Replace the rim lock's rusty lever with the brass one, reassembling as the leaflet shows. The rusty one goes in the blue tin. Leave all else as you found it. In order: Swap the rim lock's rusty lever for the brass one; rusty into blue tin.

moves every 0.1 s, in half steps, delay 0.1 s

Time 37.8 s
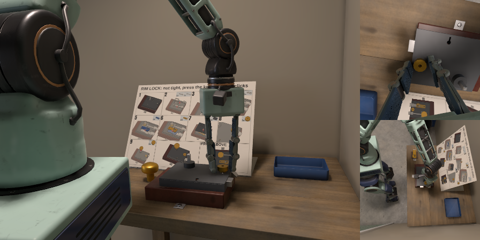C509 R520553416500600500400500506035e465420390

hold
hold
hold
R500500500500500500479
hold
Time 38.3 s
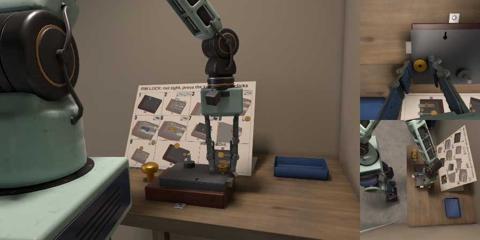C509 R520553416500600500400500510034e465420390

hold
hold
hold
hold
R500500500500492500500
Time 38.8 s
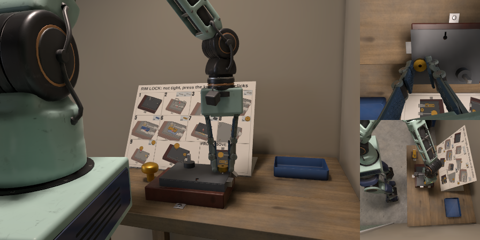C509 R520553416500600500400500510025e465420390

R500498500500456500500
R500496500500416500500
R500496500500396500500
R500494500500392500500
R500494500500394500500
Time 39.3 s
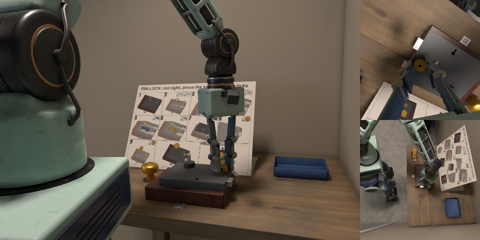C509 R520553416500600499420500440025e470418385

R500494500500394502500
R500494500500396502500e528490471
R500494500500396500500
R498494499500394502500
R498494499500394502500
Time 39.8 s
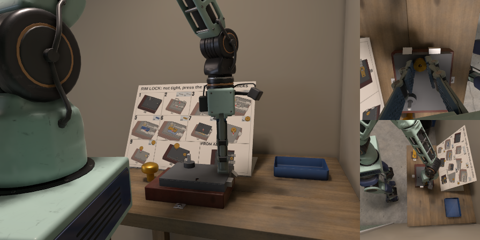C509 R520553416500600500508500400025e476416379

R498494499500394500500
R500494498500396500500
R500494498500396502500
R500494498500394502500
R500494498500394500500
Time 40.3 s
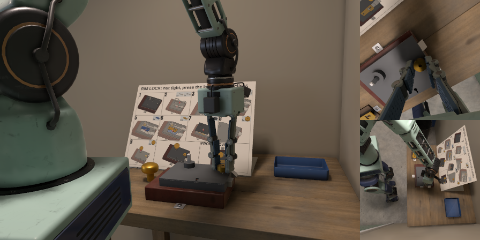C509 R520553416500600500588500453025e482416373

R500494498500394500500
R500494498500394500500
R500494498500394500500
R500494498500394500500
R500494498500394500500
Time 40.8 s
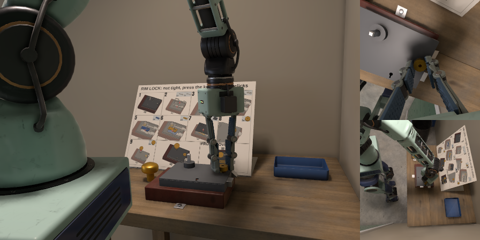C509 R520553416500600500587500550025e489417367

R500494498500396500500
R500494498500394500500
R500494498500396500500
R500494498500396500500
R500494498500396500500e530510470
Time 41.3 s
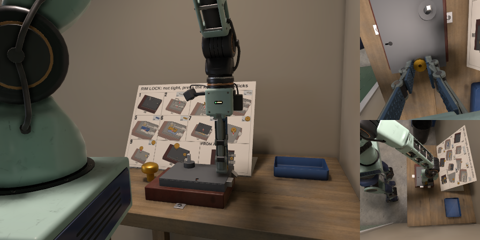C509 R520553416500600500505500600025e495418361

R500494500500402500500
R500494500500440500500
R500494500500480500500
hold
R500494500500500500500
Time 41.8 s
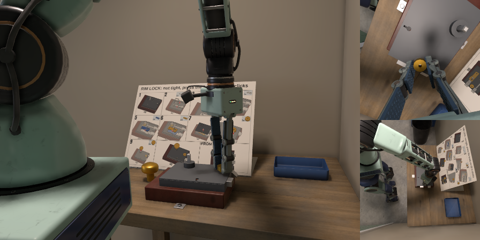C509 R520553416500600500458500591025e500420358

hold
R500494500500500500510
hold
hold
hold
R500502498500508500500
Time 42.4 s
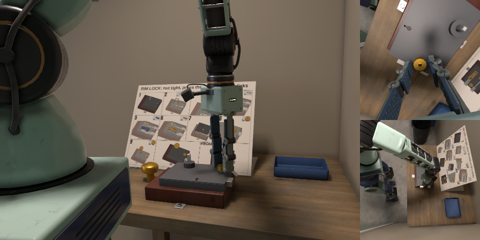C509 R520552416500600500458500591035e499420357

R500502498500544500500
R500500500500584500500
R498500500500604500500
R500500500500606500500
R500500500500606500500
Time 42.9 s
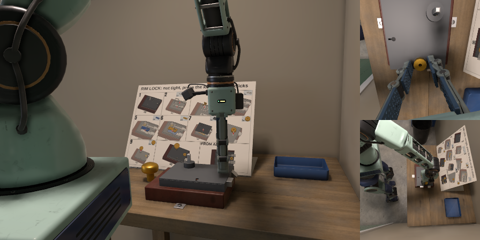C509 R520552416500600500530500595035e494418362

R500500500500606500500
R500500500500604500500
R500500500498606500500
R500500500498606500500
R500500500500606500500
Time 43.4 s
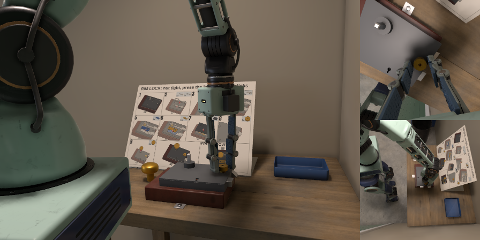C509 R520552416500600500597500526035e487416369

R500500500500606500500
R500500500500606500500
R500500500500604500500
R500500500500604500500
R500502500500608500500
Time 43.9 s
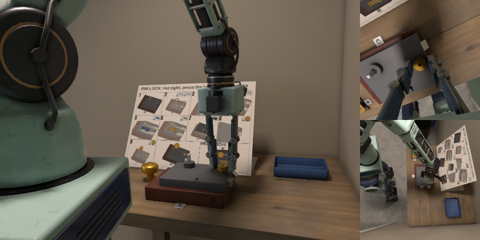C509 R520552416500600500574500432035e481416374

R500502500498608500500
R500500500498604500500
R500500500500606498500
R500500500500606498500
R500500500500606500500
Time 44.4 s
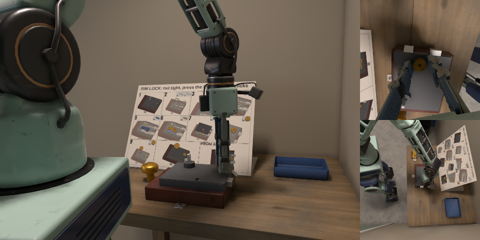C509 R520553416500600500481500402035e474417380

R500500500500604500500e483504516
R500502500500604500500
R500502500500604500500
R500500500500606500500
R500500500500606500500
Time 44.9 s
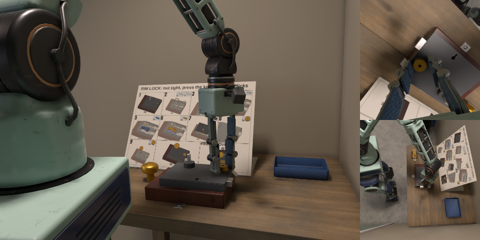C509 R520553416500600500407500463035e469418386

R500500500498598499500
R500500500498562499500
R500500500500520500500
hold
R500500500
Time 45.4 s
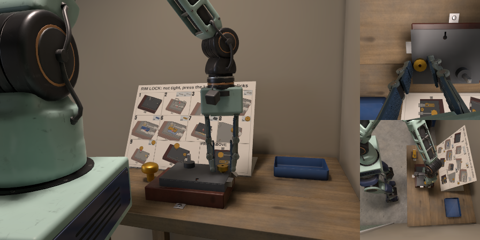C509 R520553416500600500400500510035e465420389

hold
R500500500500500500479
R500500500
hold
hold
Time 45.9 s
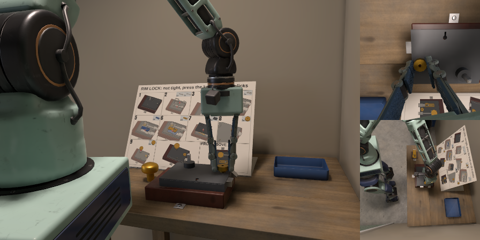C509 R520553416500600500400500510025e465420389

hold
hold
R500500500500492500500
R500500500500454500500
R500498500500414500500
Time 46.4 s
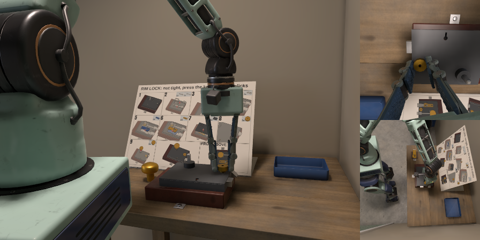C509 R520553416500600500400500495025e466419388

R500496500500398500500
R500496500500396500500
R500494500500392500500
R500494500500394502500
R500494500500392502500
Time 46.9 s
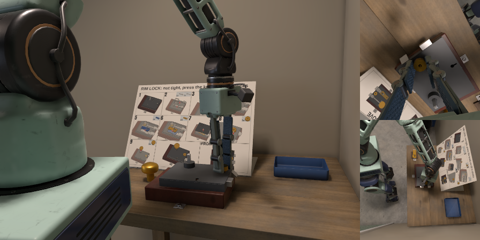C509 R520553416500600500451500413025e472417382

R498494500500394500500
R498494499500394502500
R498494499500394502500
R498494499500394500500
R498496499500392500500
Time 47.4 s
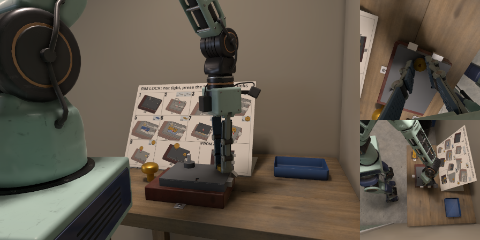C509 R520553416501600500548500412025e478416376

R500494498500394502500
R500494498499394502500
R500494498500394500500
R500494498500392500500
R500496498500394500500
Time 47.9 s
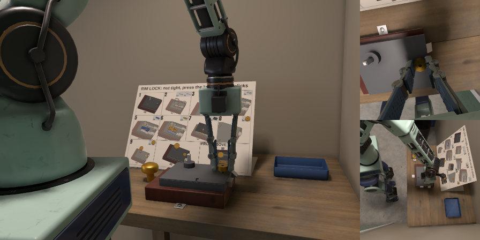C509 R520553416500600500600500495025e484416371

R500496498500392500500
R500496498500394500500e526504473
R500496498500396500500
R500496498500394500500
R500496498500392500500
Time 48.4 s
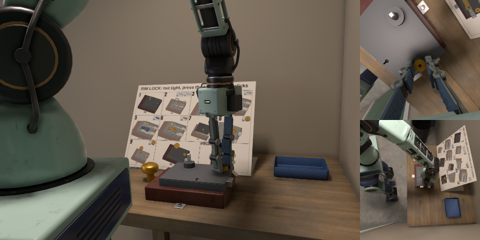C509 R520553416500600500556500583025e491417364

R500496498500394500500
R500500500500402500500
R500500500500438500500
R500500500500478500500
hold
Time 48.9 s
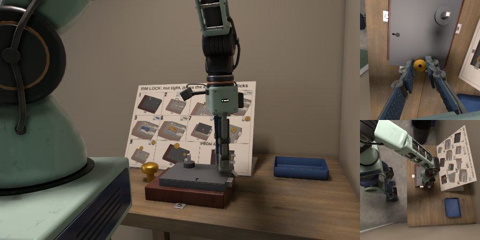C509 R520552416500600500492500600025e496418360

hold
R500496500
R500490500
R500482500
R502476500500502500500
R509474502500514500500
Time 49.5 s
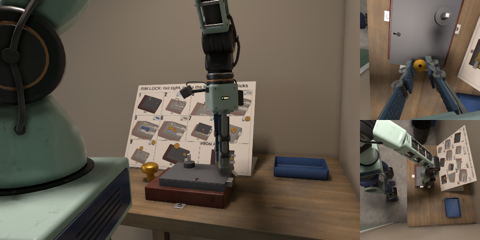C509 R520549416500600500493500600025e494417359

R517478504500528502500
R528496506500546502500
R539512507500562500500
R546522512500574500500
R550526513500580500500
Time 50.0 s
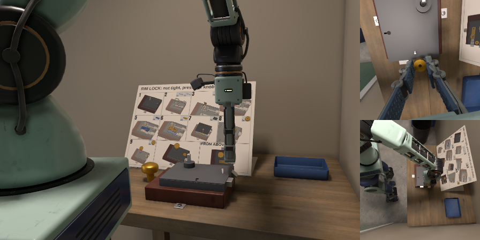C509 R527548418499600500533500594025e496419362

R552528510500580498500
R552528510500580498500
R547530509500578498500
R543536508501568498500
R532542507501552498500
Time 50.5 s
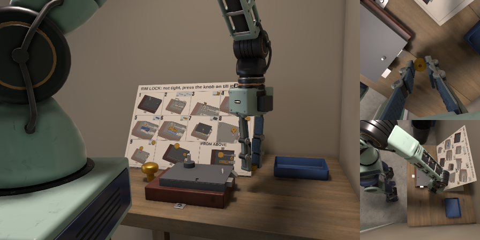C509 R541556420499600500589500546025e501427371

R521546503500534500500
R511544502500518500500
R502536501
R500520500
R500510500
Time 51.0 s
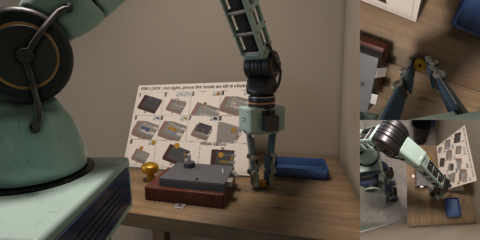C509 R545567421500600500597500526025e505433376

hold
R500502500500502500500
hold
R500502500500500500500
R500504500500500500510
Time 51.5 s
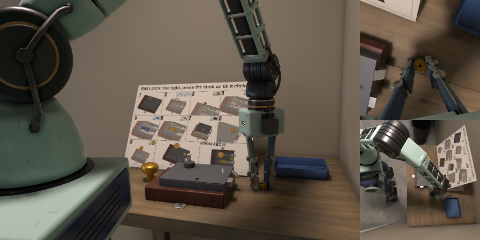C509 R545567421500600500597500525025e505433376

R500504500500500500509
hold
R500498500
hold
hold
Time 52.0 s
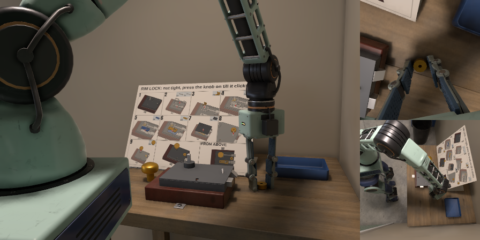C509 R545568421500600500597500525034e505434376

hold
R500494500
R500486500
R500474500
R500464500
R496458499500504500500
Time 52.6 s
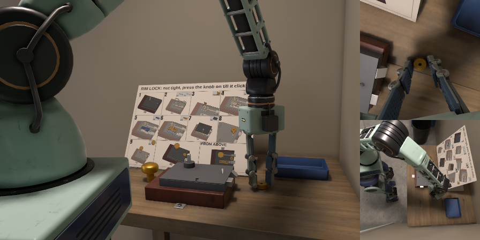C509 R545564421500600501597500525034e503431375

R488454501500510500503
R471456507500524500500
R451460510498540500503
R431466515498558500500
R420470517500570500500
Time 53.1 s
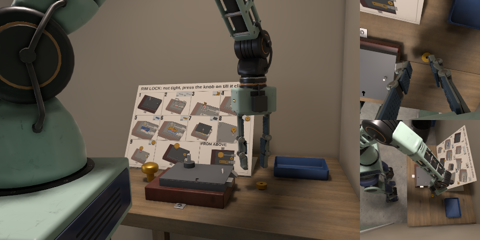C509 R537552423501600500600499501039e492422374

R412472519500576500500
R410472520500580502505
R410474520499580502500
R414476519499576502500
R422484517500568500500
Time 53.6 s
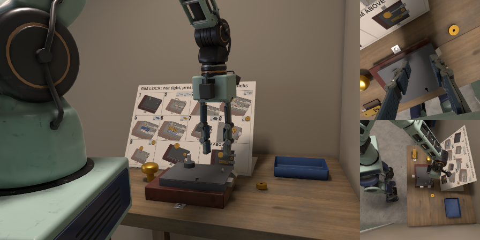C509 R513544428500600500575500434044e473414376

R435496514500558500500e466490502
R457512508499540502500
R475524506499522502500
R488526503500510500500
R496520501
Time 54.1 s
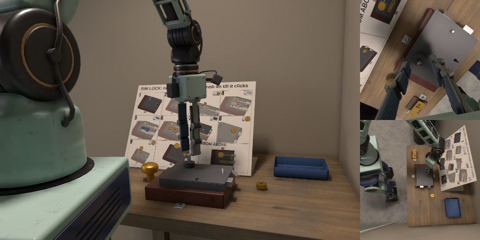C509 R500546431500600500544499410044e468414379

hold
hold
R500500500
hold
hold
R500506500500500502500
